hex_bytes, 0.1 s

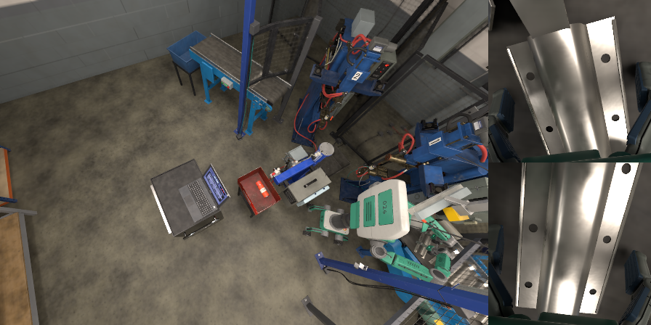R 1866 1804 -102, 18 97 18, 71 0 -71, 116. L 1954 1808 -5, 17 97 18, 71 1 -71, 116. Base. Camera 2653, 6 92 38, 100 -7 0

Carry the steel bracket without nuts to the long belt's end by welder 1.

8137FC7B18008008000068117FC7B6800800800000800800800
